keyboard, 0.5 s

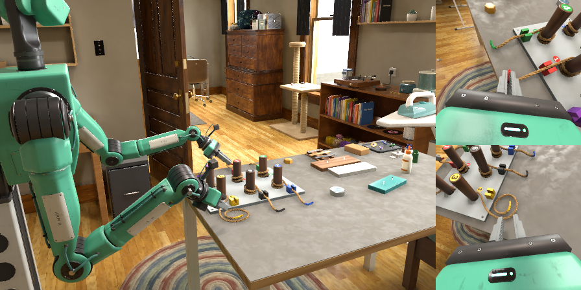R -7 540 1041, 50 67 55, 74 0 -67, 22. L 30 585 1555, 76 64 -12, -15 0 -99, 6. Base. Camera 1420, -1 31 95, 100 3 0

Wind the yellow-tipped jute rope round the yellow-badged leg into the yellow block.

R> w1 L> a1 f11 w1 x6
